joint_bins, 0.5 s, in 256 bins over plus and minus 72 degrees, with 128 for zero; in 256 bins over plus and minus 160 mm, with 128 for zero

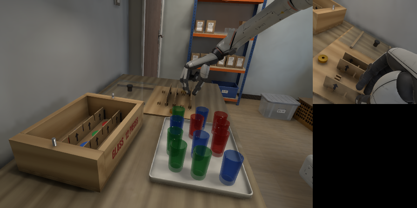R joints 72 38 86 36 63 -105, 415 -552 65, 11 14 -98, 97 -21 8, 8, tips 21 52 177, 34 81 178, 9 81 178, -14 57 94, -30 55 85. Torso joints 475. Base. Camera 626 284 376, -5 -91 -42, -100 3 6

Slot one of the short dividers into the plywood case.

128 129 128 129 127 128 14 128 128 128 128 128 128 128 128 128 128 128 128 128 128 128 128 128 128 128
